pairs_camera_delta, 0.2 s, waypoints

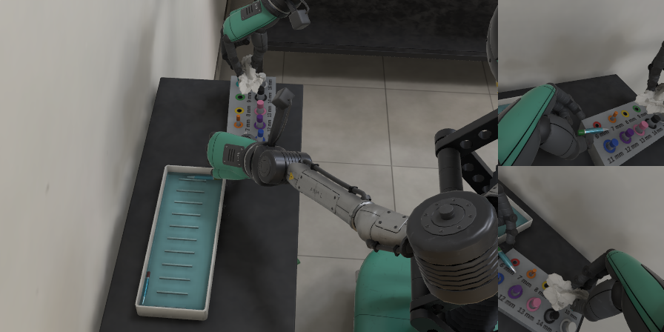R -11 -183 1286, -1 67 75, -100 4 -5, 8, tips 12 29 126, 25 53 126, 7 51 128, -10 43 56, -22 41 51. L -21 -39 1218, 14 -6 99, 98 14 -13, 13, tips 15 -27 124, 16 -66 125, 6 -44 74, -10 -40 67, -21 -39 60. Base. Camera 960, 0 -66 -75

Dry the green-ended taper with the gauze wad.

R: grip=-8 thumb thumb_x=+5 thumb_y=+20 thumb_z=-5 index index_x=-3 index_y=-8 index_z=-3 middle middle_x=-1 middle_y=-11 middle_z=-6 ring ring_x=+0 ring_y=+0 ring_z=+0 little little_x=+0 little_y=+0 little_z=+0 | L: position x=+0 y=+4 z=+3 grip=+1 thumb thumb_x=+0 thumb_y=+0 thumb_z=+0 index index_x=+0 index_y=+0 index_z=+0 middle middle_x=+0 middle_y=+0 middle_z=+0 ring ring_x=+0 ring_y=+0 ring_z=+0 little little_x=+0 little_y=+0 little_z=+0 | base forward=+0 left=+0 turn_left=+0.0
